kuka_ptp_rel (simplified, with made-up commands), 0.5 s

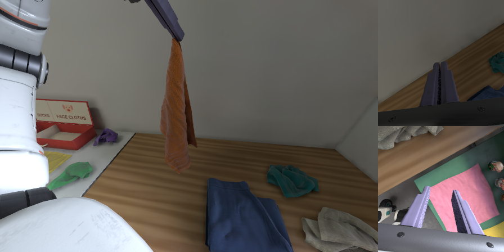R joints 101 78 -97 104 -88 88 -148, 433 -421 992, 8 3 -100, -12 -99 -4, 43. L joints 145 61 -84 97 93 -100 37, 466 348 1414, 77 2 -64, 2 -100 0, 2. Torso joints 394. Base. Head 38 32. Camera 141 55 1385, 67 52 -53, 61 -79 0

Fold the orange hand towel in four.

R: PTP_REL {A1 0.02, A2 0.00, A3 0.01, A4 0.07, A5 -0.01, A6 0.03, A7 0.07}
L: PTP_REL {A1 0.31, A2 -7.31, A3 -0.98, A4 3.05, A5 1.92, A6 5.09, A7 8.30}
L: GRIP(0.0)
